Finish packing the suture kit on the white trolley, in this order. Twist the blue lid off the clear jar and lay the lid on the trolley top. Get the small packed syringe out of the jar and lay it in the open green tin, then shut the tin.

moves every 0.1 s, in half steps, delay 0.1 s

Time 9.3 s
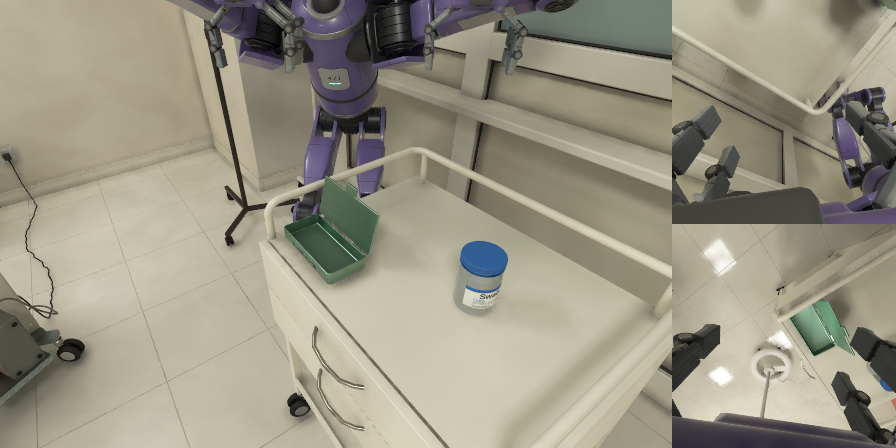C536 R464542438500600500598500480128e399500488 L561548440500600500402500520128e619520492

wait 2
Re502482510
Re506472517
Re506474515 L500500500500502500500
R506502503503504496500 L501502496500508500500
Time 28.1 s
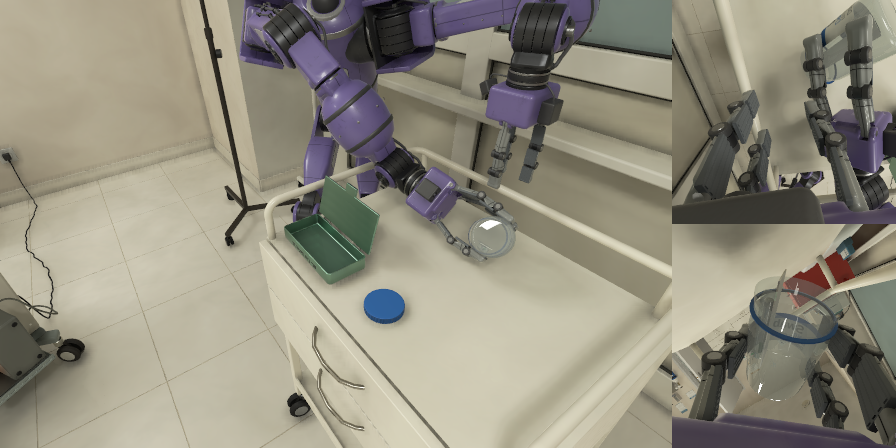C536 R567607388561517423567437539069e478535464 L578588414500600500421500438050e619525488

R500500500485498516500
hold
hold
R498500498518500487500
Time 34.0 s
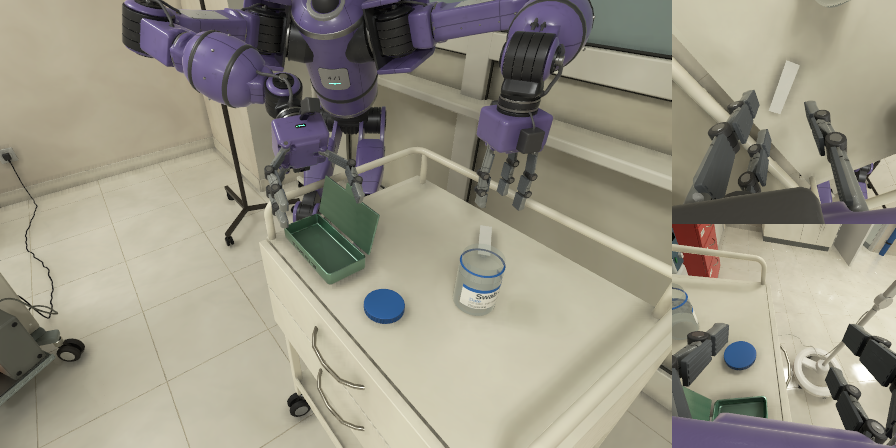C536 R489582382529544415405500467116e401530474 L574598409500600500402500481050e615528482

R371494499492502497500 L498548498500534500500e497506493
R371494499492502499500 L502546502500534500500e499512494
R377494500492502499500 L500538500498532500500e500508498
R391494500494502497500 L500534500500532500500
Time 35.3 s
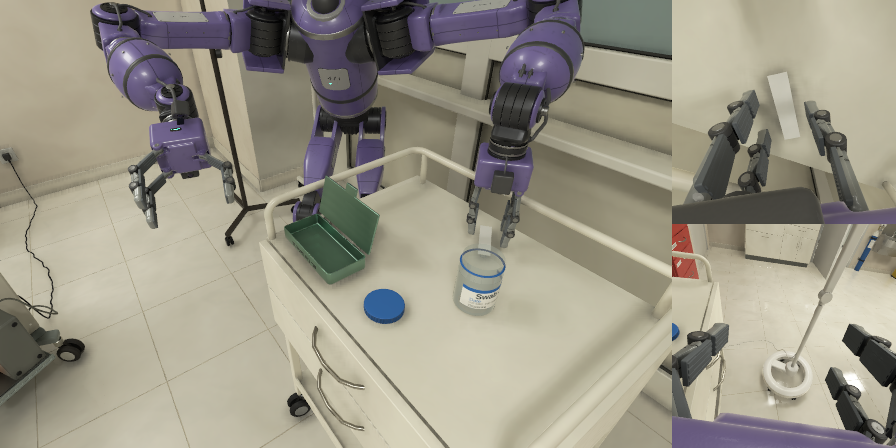C536 R439580382527534410404500471116e373533501 L574616408500600500406500533050e614531478

L500502502500500500489
L499508504
L501516504
L501524506
L501528506
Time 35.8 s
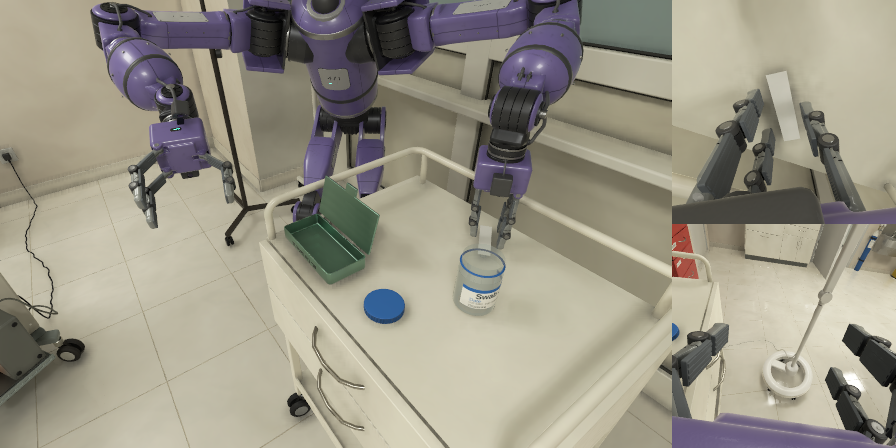C536 R439580382527534410404500471116e373533501 L574618409500600500406500533039e614531478

L499526504
L500520500
L500512500
L500506500
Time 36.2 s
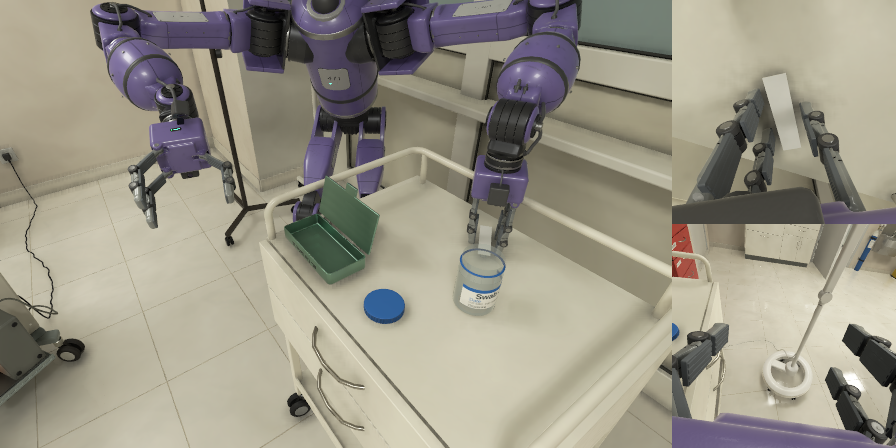C536 R439580382527534410404500471116e373533501 L574624410500600501406500533039e614532478

hold
hold
L500500500500500500483
hold
hold
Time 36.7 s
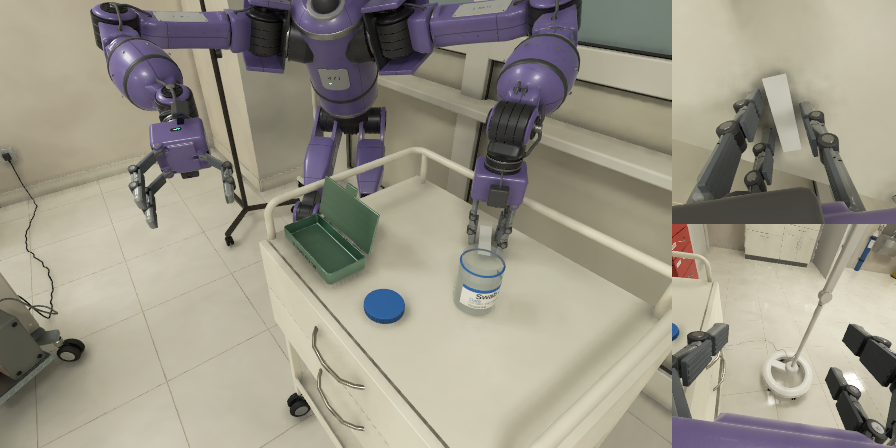C536 R439580382527534410404500471116e373533501 L574624410500600500406500533039e614533478

hold
hold
hold
hold
L500490500
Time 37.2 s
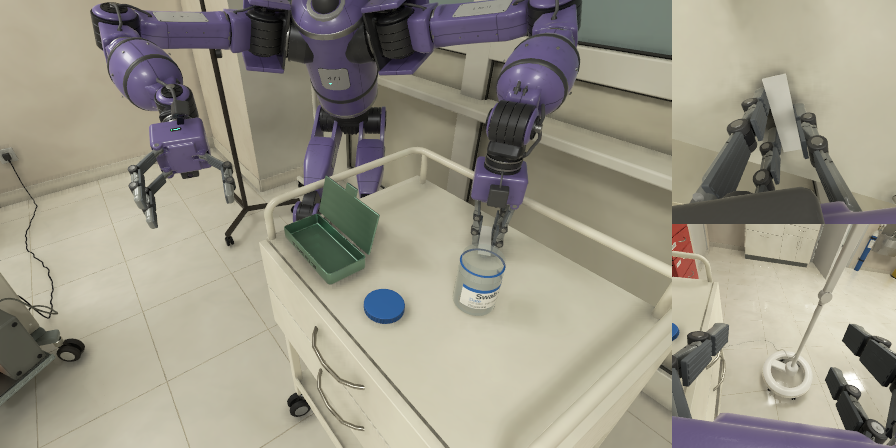C536 R439580382527534410404500471116e373533501 L574624410500600501406500533023e614533478

L498478498
L497458495500496500500
L493440491500492500500
L486424484500486500500
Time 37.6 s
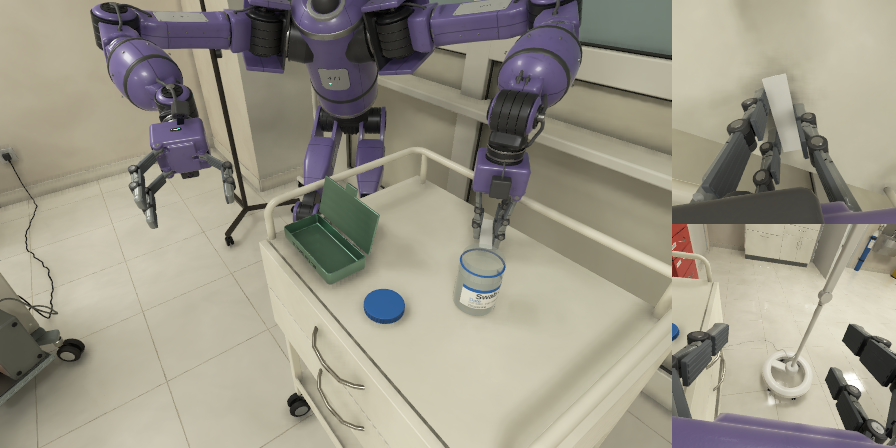C536 R439580382527534410404500471116e373533501 L574617409500600500405500531023e614531478

L480414475500480500500e486478488
L471410465500478500500
L462410458500478500500
L449426462500478500500
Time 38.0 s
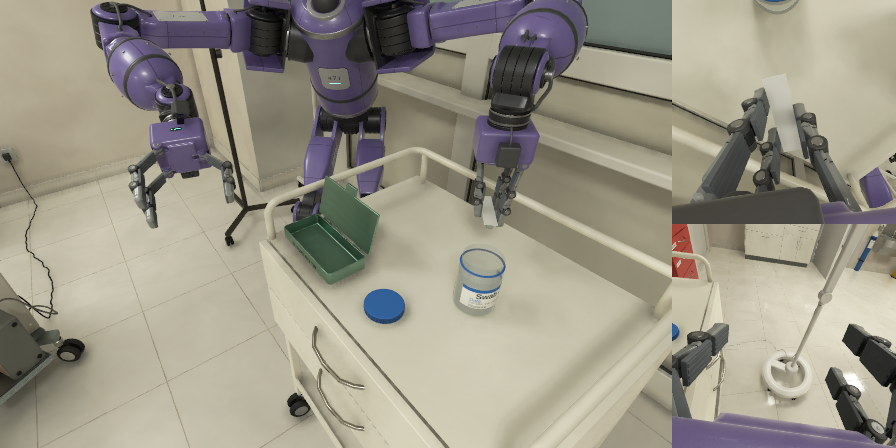C536 R439579382527534410404500471116e373533501 L568599403500600500401500517023e612527476

L436442470500478500500
L420462480500478498500
L407480488500478500500
L396492494500478500500e451492460
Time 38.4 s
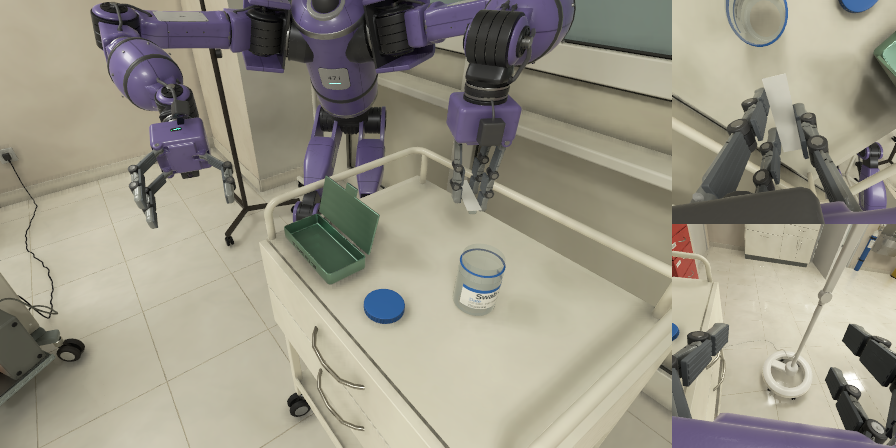C536 R439580382527534410404500471116e373533501 L553587397500600500400500500023e603525467

L393498498500478500500e444490457
R500500500 L389500499500478500500e438492456
L389502499500478500500
L391500498500478502500
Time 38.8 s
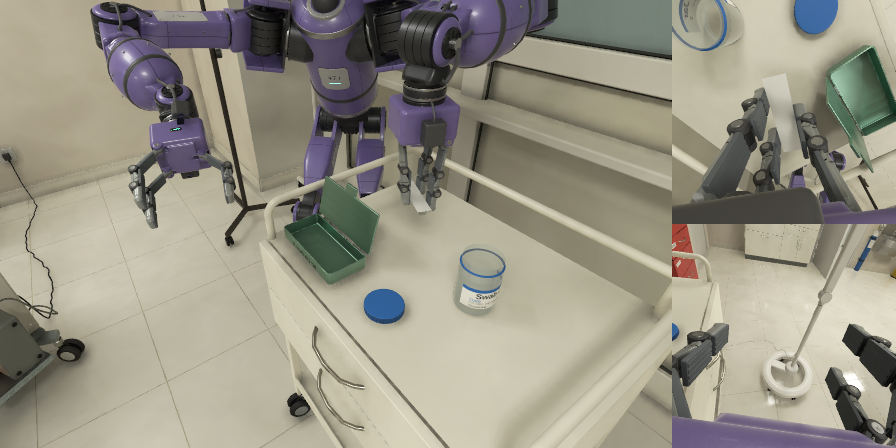C536 R439580382527534410404500471116e373533501 L530587397500600501401500483023e590524458

L393502500500478502500
L396506504498478500500e432496469
L399512511498478500500e433496474
L411526527500478502500e445504477
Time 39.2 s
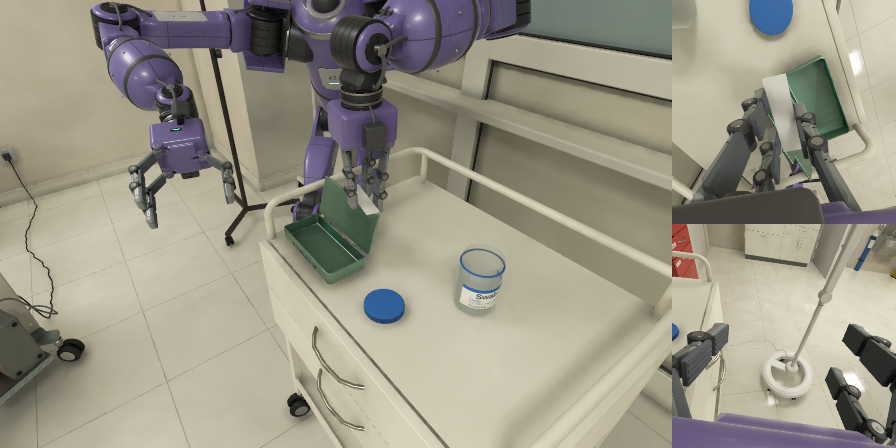C536 R439580381527534410404500471116e373533501 L506588397501600500406500467023e575524449

L425542539500478502500e460508484
L445558542500478502500e475516488
L459568540500478502500
L475570531500484500500
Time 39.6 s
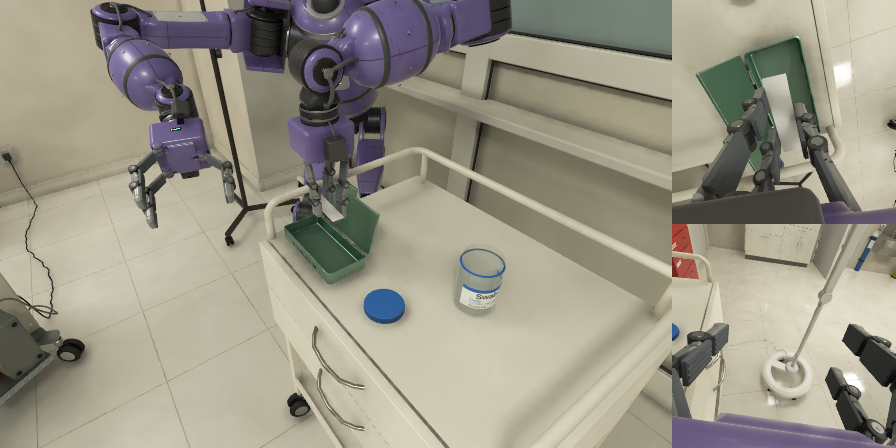C536 R439580382527534410404500471116e373533501 L492598405500600500413500451023e565525446

L485560518500490500500
L495544509
L500528502500498502500
L500514500
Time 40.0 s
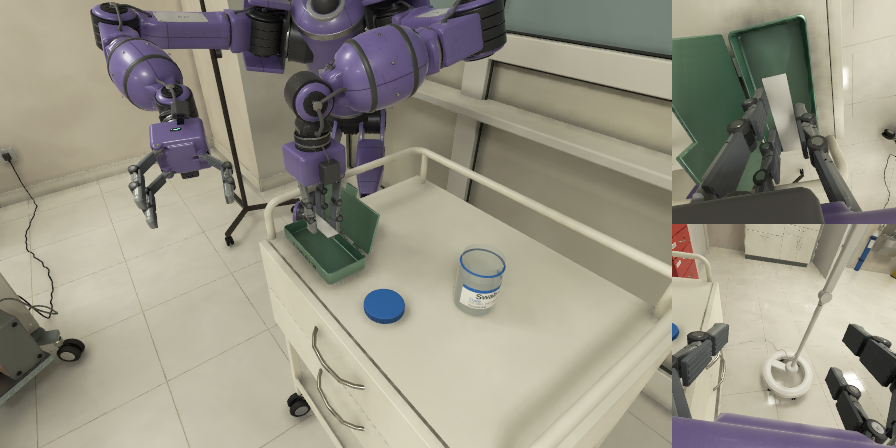C536 R439580382527534410404500471116e373533501 L489609409500600500416500446023e563531444

hold
hold
hold
L502508500
L500520500
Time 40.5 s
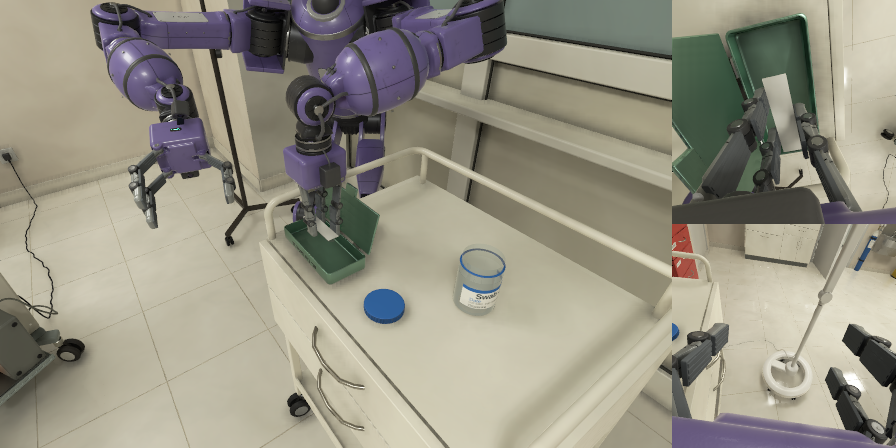C536 R439580382527534410404500471116e373533501 L489611409500600500416500445023e564532444

L500536500
L500546500e494514497
L500544500
L500534500
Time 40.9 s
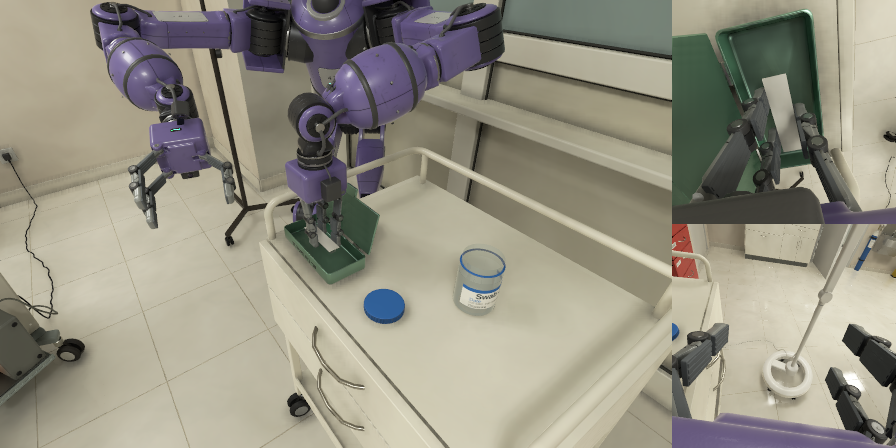C536 R439579381527534410404500471116e373533501 L489619409500600500416500445023e563535443

L502522500
L500510500500500500510
L500504500
hold
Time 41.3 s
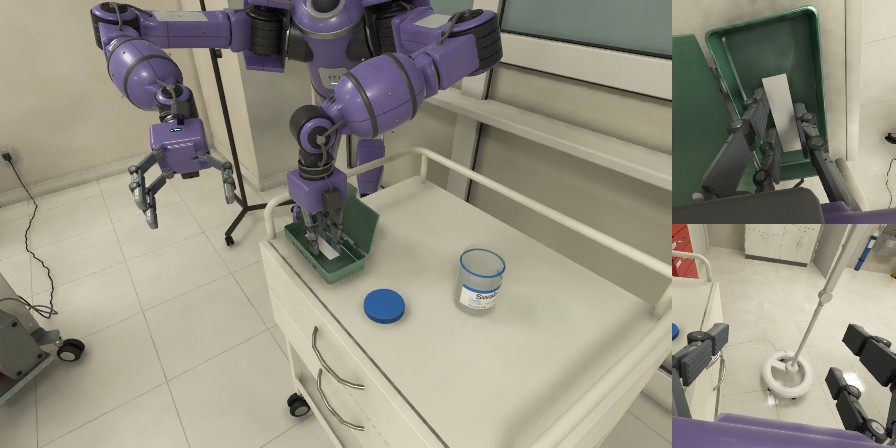C536 R439580382527534410404500471116e373533501 L489623409500600500416500445023e562537443

hold
L500498500
L500490500
L500476500500500500467
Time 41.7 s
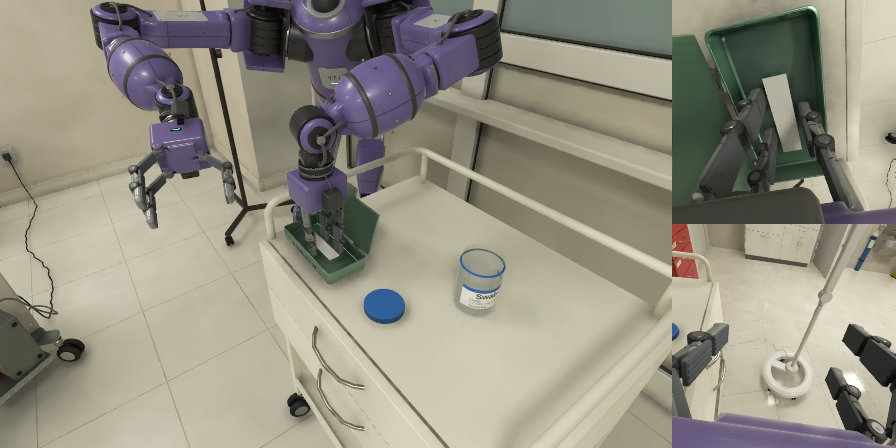C536 R439580382527534410404500471116e373533501 L489623409500600500416500445033e562537443

L500454500
L500434500
L500414500
L500402500e505452509
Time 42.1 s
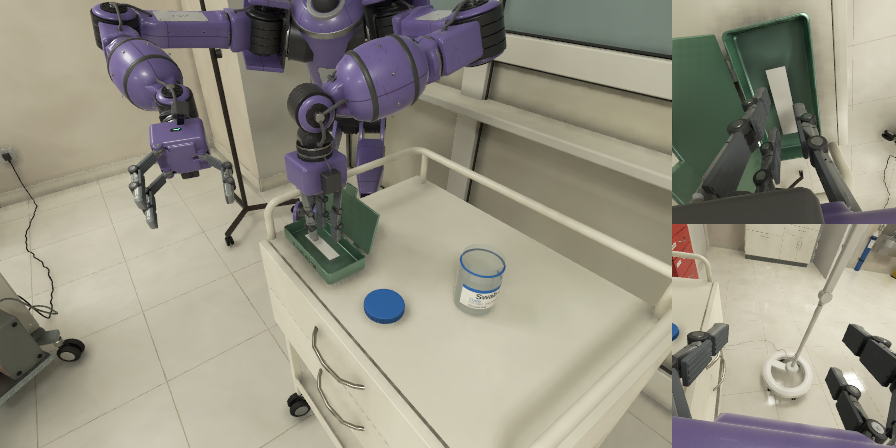C536 R439580382527534410404500471116e373533501 L489611409500600500416499445015e564533444

L504400503e506448513
L513406508
L531428521
L552448532
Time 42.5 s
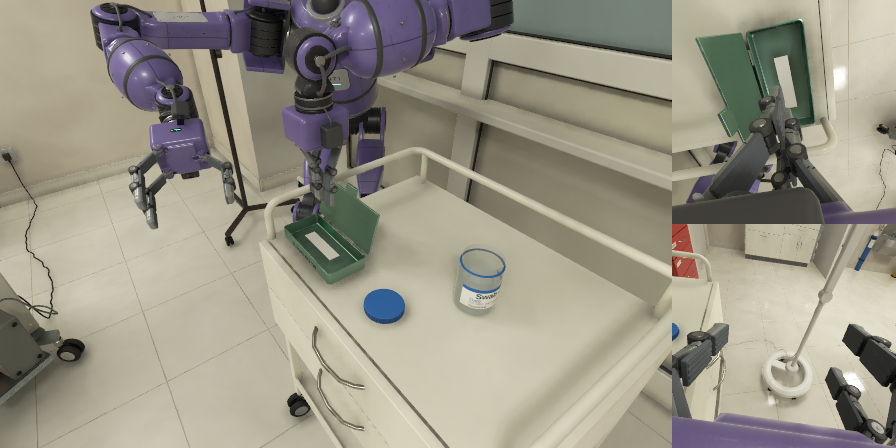C536 R439580382527534410404500471116e373534501 L491590410499600500416499446000e566523446

L572476547
L581494553
L574514548e573496539
L557528537
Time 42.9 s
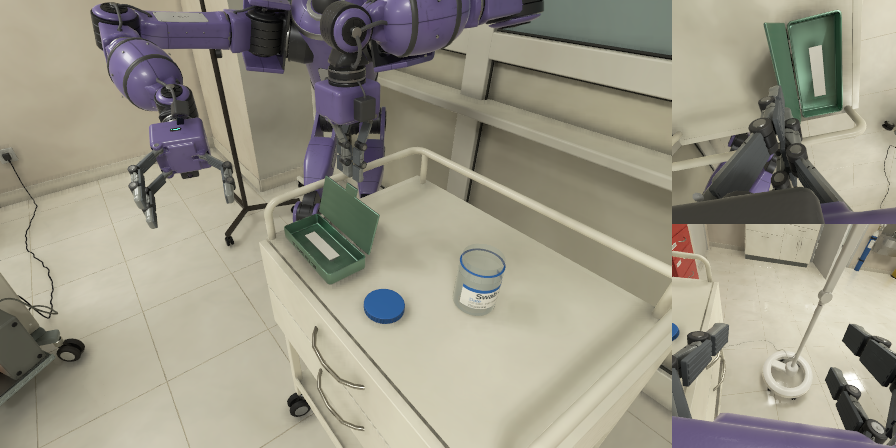C536 R439580382527534410404500471116e373533501 L506586420499600499416499445000e581520453

L533544523
L517552511
L506544503
L502528500
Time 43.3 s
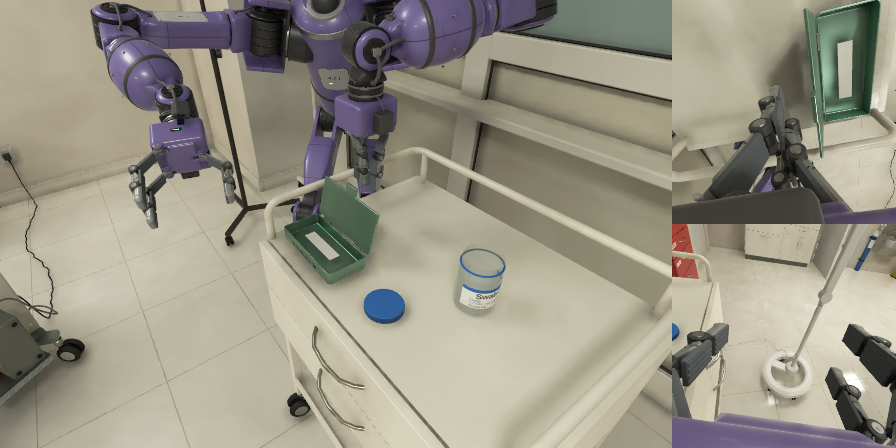C536 R439580381527534410404500471116e373533501 L513595425500600500416500445000e590522458

L500514500
L500504500
R500500500
hold
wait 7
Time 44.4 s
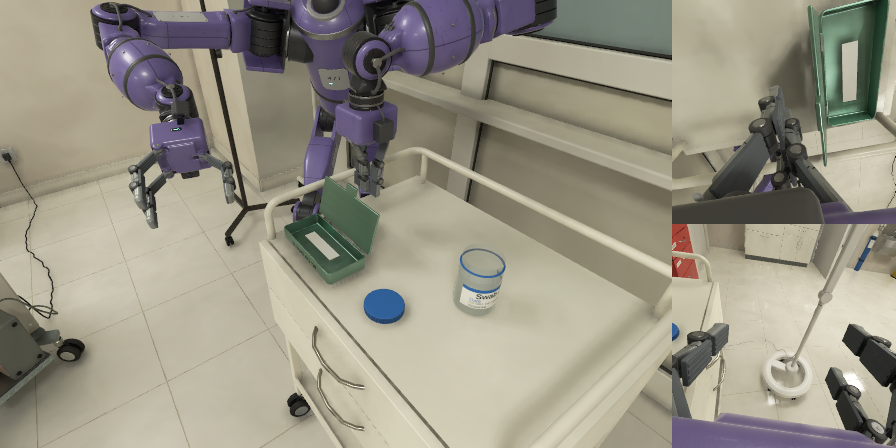C536 R439580382527534410404500471116e373533501 L513598425500600500416500445000e590524457

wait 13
L495500495
L489502490
L482504483
L475504476
L468504473
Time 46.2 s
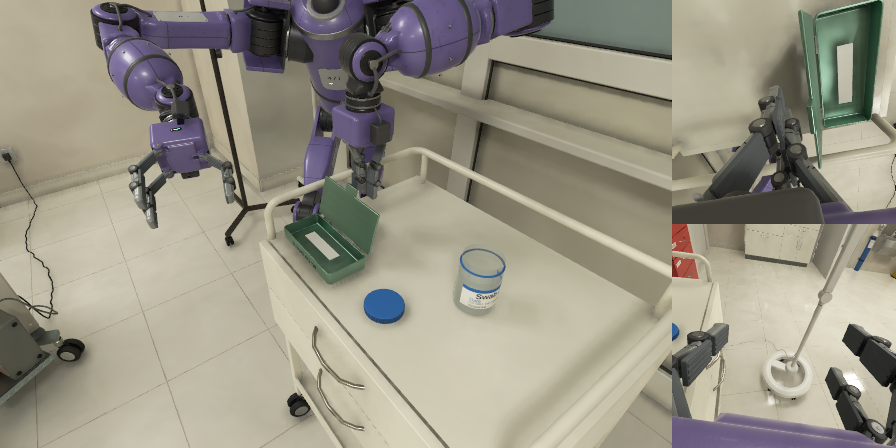C536 R439580382527534410404500471116e373533501 L511598423500600500416500445000e587524455

L462502472
L458502471
L459502474e455498479
L468504481
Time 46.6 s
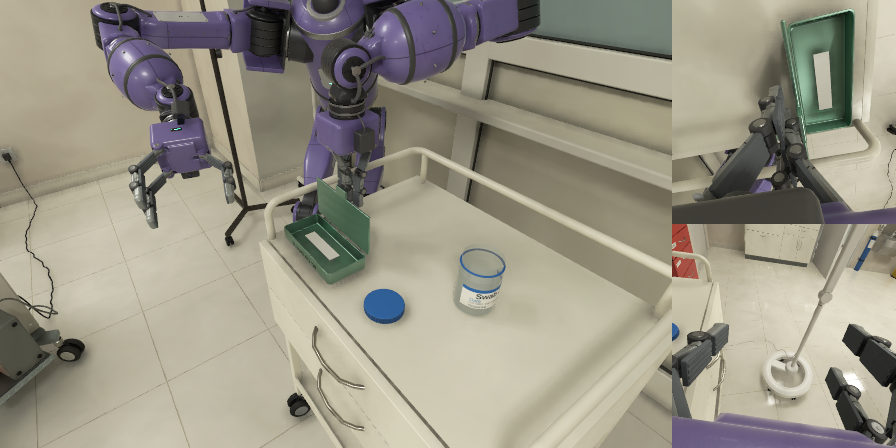C536 R439580382527534410404500471116e373533501 L503599417500600500416500445000e579526451

L480504487
hold
L498500498
hold
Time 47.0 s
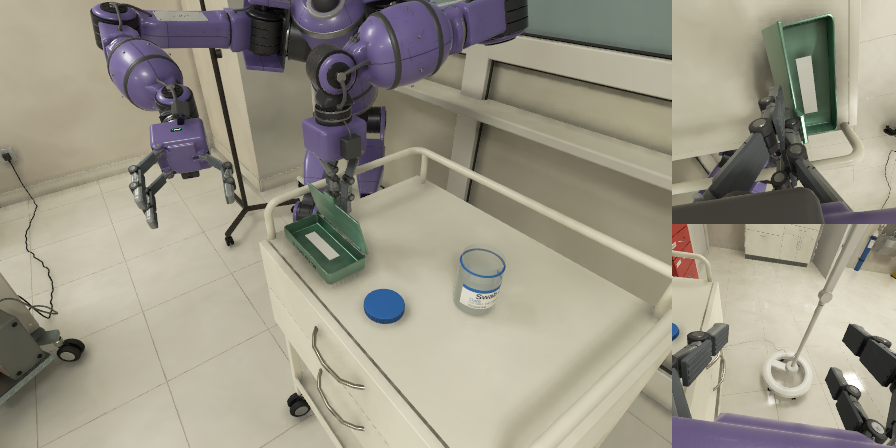C536 R439580382527534410404500471116e373533501 L498600413500600500416500445000e574526448

hold
hold
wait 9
L493504495
L485510490
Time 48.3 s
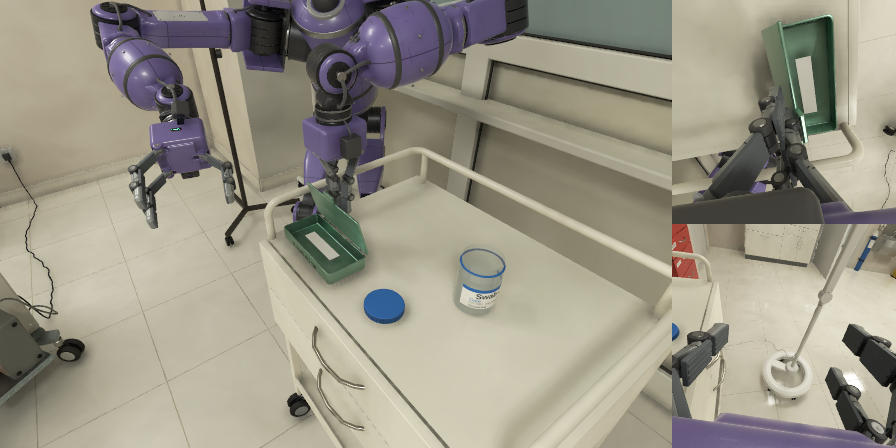C536 R439580382527534410404500471116e373533501 L498600413500600500416500445000e574526448

L474518484
L467526481
L467532479
L472534482
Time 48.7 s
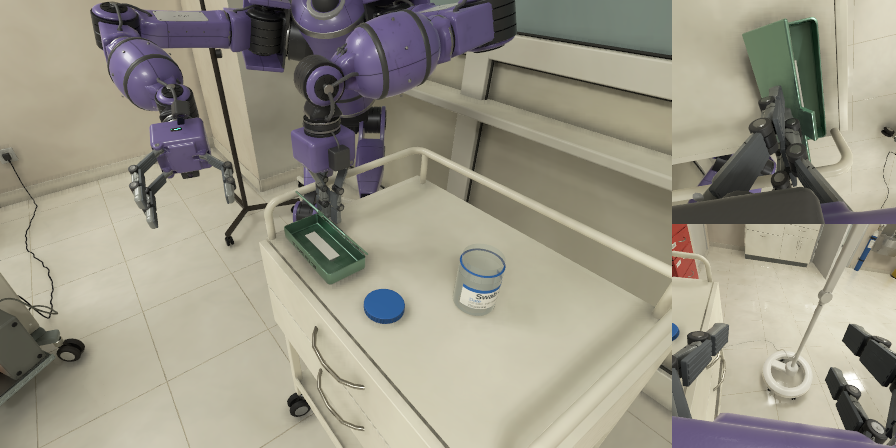C536 R439580382527534410404500471116e373533501 L492604410500600500416500445000e568528446

L480534485
L483532489
L489532494
L491532495
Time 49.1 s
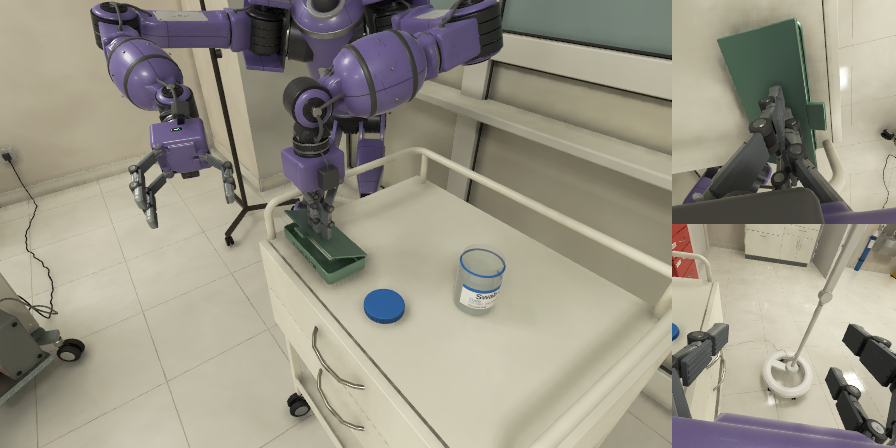C536 R439580382527534410404500471116e373533501 L487611407500600500416500446000e562533443

L495528495e490506497
L496522497
L498514500
L500512500
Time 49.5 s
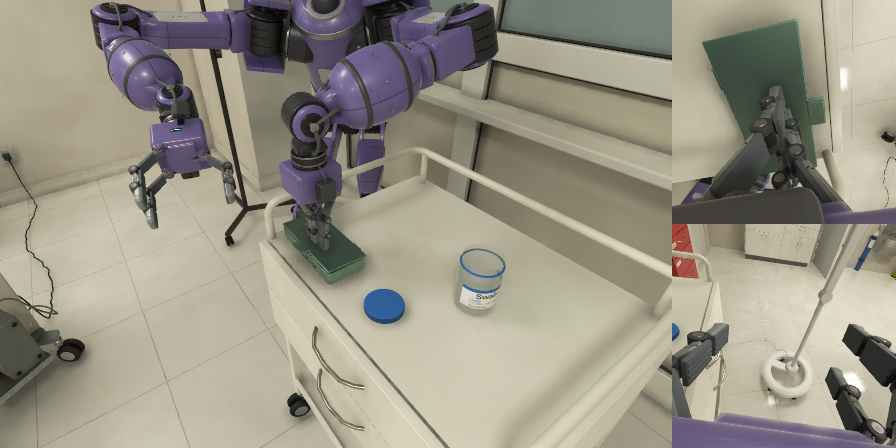C536 R439580382527534410404500471116e373533501 L486616406500600500416500445000e560535442

L500514500
hold
L500510500
hold
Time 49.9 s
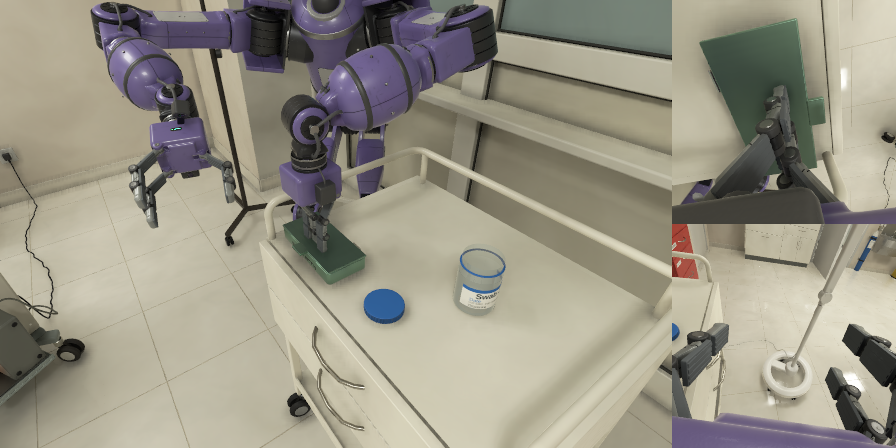C536 R439579382527534410404500471116e373533501 L486617406500600500416500445000e560535442

hold
hold
L502496500
L502480500
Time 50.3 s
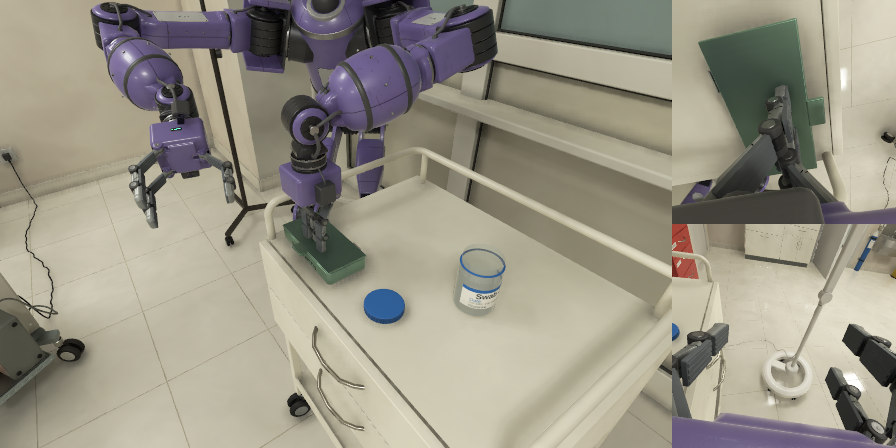C536 R439580382527534410404500471116e373533501 L486618406500600500416500445000e560535442

L501454504
L500432510500500500540
L501416522500500500540
L503410535500500500540e516450515
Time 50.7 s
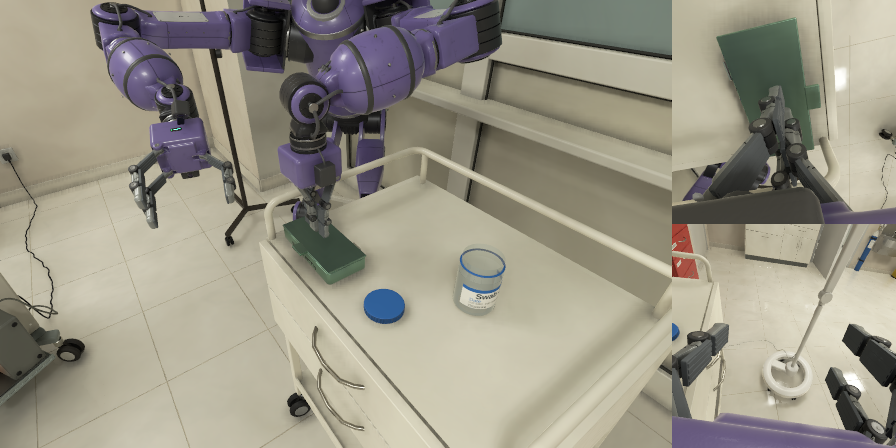C536 R439579382527534410404500471116e373533501 L486607408500600500416500445000e561532443

L504414541500500500540e516446517
L505424545502500498540e516460515
L503444535502500498540e511476510
L501466520500500500540e505482507
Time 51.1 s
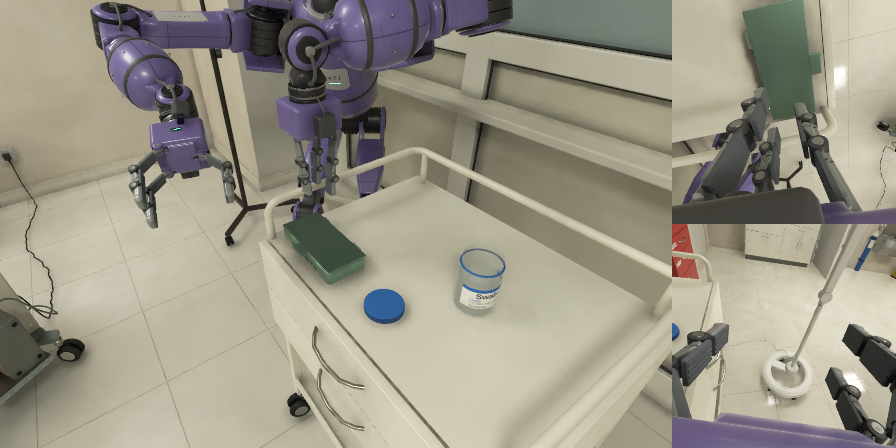C536 R439579382527534410404500471116e373533501 L487589417500600500416500445035e565522447

L500486510500500500535
hold
hold
hold
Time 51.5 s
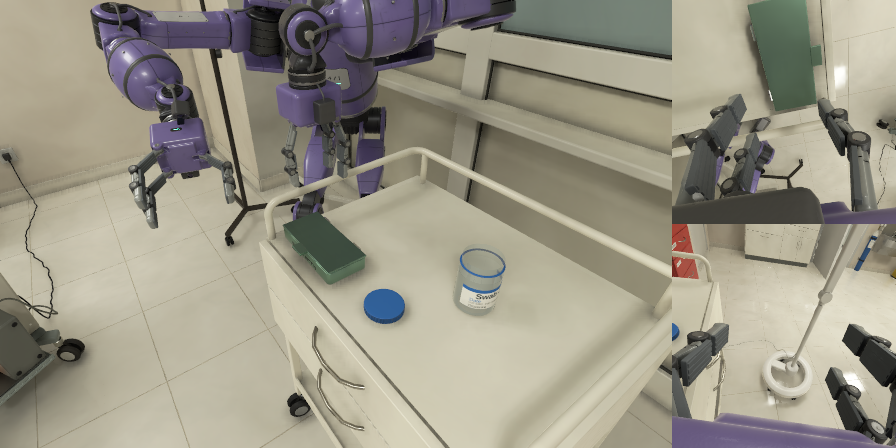C536 R439580382527534410404500471116e373533501 L487586419500600499416500445080e567519448

hold
hold
hold
hold
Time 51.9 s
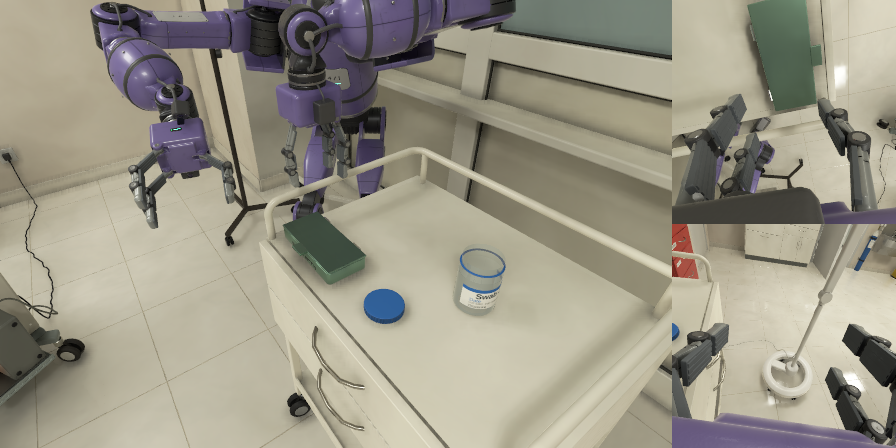C536 R439580382527534410404500471116e373533501 L487586418500600500416500445080e566519448

hold
hold
hold
hold
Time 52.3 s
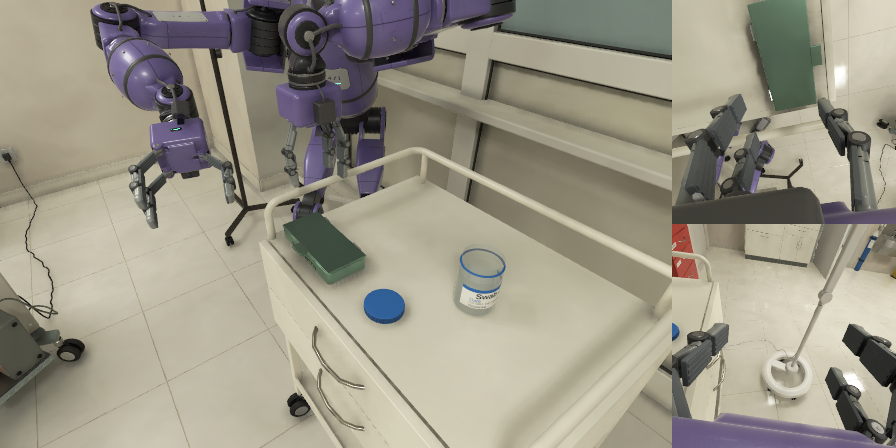C536 R439580382527534410404500471116e373533501 L487586418500600500416500445080e566519448

done
